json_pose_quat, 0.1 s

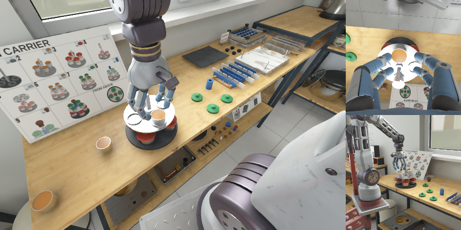R 601 91 167, 2 0 -100, -34 94 0, 47, tips 18 -32 146, 18 31 146, -18 31 146, -18 -31 146. Base. Camera 304 159 462, 62 -26 -74, -39 -92 0
{"arm": {"position": [0.601, 0.091, 0.167], "rotation": [0.008, -0.174, 0.985, 0.000], "gripper": 0.047, "thumb": [0.018, -0.032, 0.146], "index": [0.018, 0.031, 0.146], "middle": [-0.018, 0.031, 0.146], "ring": [-0.018, -0.031, 0.146]}, "base": [0.000, 0.000, 0.000]}

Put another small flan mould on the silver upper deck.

{"arm": {"position": [0.596, 0.127, 0.193], "rotation": [0.014, -0.253, 0.967, 0.001], "gripper": 0.048, "thumb": [0.018, -0.033, 0.146], "index": [0.018, 0.032, 0.147], "middle": [-0.018, 0.033, 0.147], "ring": [-0.018, -0.033, 0.146]}}
